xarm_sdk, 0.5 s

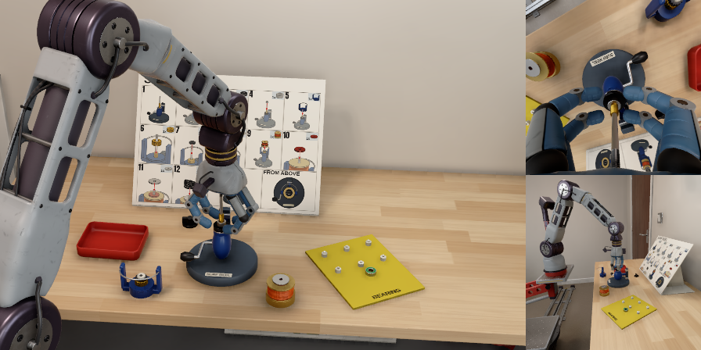R 764 -257 96, 0 0 -100, 37 93 0, 25, tips 19 -21 130, 18 21 131, -18 21 130, -18 -21 130. Camera -517 -414 952, 87 5 -50, 7 -100 1
arm.set_servo_cartesian([763.8, -256.7, 96.2, 179.8, -0.1, 158.0])
arm.set_gripper_position(172)
arm.move_thumb(18.6, -20.8, 130.3)
arm.move_index(18.4, 20.6, 130.5)
arm.move_middle(-18.4, 20.9, 130.4)
arm.move_ring(-18.4, -21.0, 130.5)

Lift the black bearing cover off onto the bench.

arm.set_servo_cartesian([763.3, -256.2, 87.7, 179.6, -0.1, 158.0])
arm.set_gripper_position(137)
arm.move_thumb(18.6, -16.8, 130.3)
arm.move_index(18.4, 17.1, 130.5)
arm.move_middle(-18.4, 17.9, 130.4)
arm.move_ring(-18.4, -17.5, 130.5)
